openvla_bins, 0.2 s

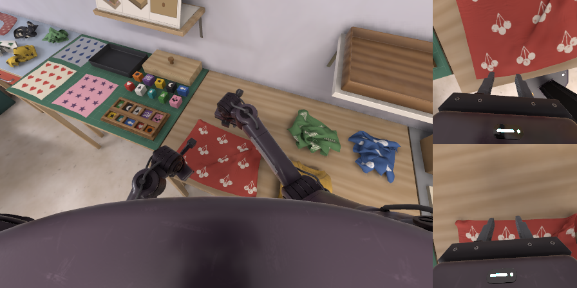R 59 -99 776, 7 17 98, 92 38 -13, 47. L -129 97 671, 5 24 97, 71 67 -20, 46. Base. Head 0 62. Camera 1512, 0 -47 -88

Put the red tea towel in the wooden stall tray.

119 135 131 128 133 130 109 136 135 131 126 127 109 107 128 128 128 128 128
